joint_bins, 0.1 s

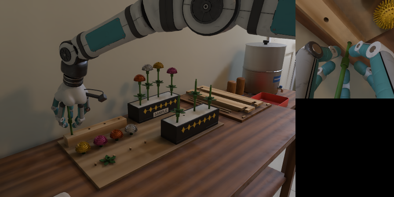R joints -1 74 38 -3 51 -63, 881 0 102, 31 -4 -95, 41 91 10, 33, tips 0 -24 147, 24 -8 147, 14 20 147, -14 20 147, -24 -8 146. Torso joints 702. Base. Camera 278 477 441, 49 -80 -34, -86 -51 -2

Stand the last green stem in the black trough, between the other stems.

128 128 128 128 128 128 35 128 129 128 127 128 128 127 127 128 129 127 128 129 128 128 128 128 128 128
